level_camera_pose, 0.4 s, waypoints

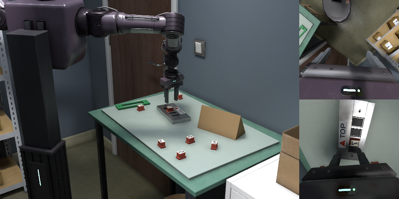R 98 714 1725, 0 100 0, -83 0 -55, 48. L -576 389 1928, 0 100 0, -95 0 31, 110. Base. Camera 797, -1 38 92, 100 2 0
R525678681500600500417500445048 L356597732500600500405500531110 B500500500

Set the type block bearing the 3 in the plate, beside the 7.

R530678700500600500465500406048 L356597733500600500405500531110
